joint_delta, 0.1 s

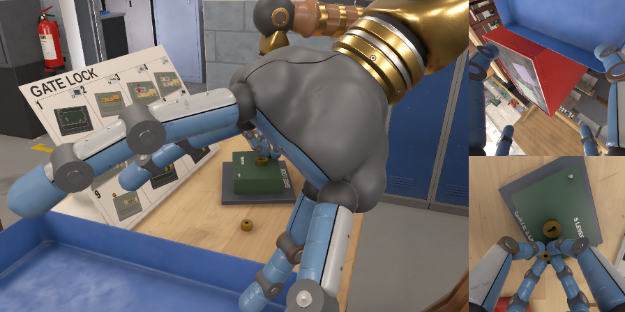R joints 52 3 -71 96 3 -97 81, 527 -109 915, 0 0 -100, 48 -88 0, 15, tips 0 -18 177, 16 -3 176, 4 17 177, -19 6 177. L joints 14 -14 10 121 0 -57 15, 586 482 1090, 69 32 -64, -49 -45 -75, 195, tips 0 110 179, 110 0 179, 0 -110 179, -110 0 179. Torso joints 659. Base. Camera 517 700 1274, 10 -90 -42, -99 -10 -2

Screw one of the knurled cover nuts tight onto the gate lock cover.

R474494532502494499734486t500508495i489507494m491488493r514488492 L500500500501501500500500t500500500m500500500 B500500500
